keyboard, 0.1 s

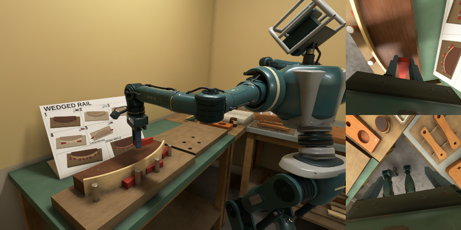R 565 186 1191, 0 100 0, 94 0 34, 110. L -139 311 703, 0 100 1, -46 -1 89, 29. Base. Camera 437, 1 26 97, 100 -2 0

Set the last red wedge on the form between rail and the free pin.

L> a11 s25 x28
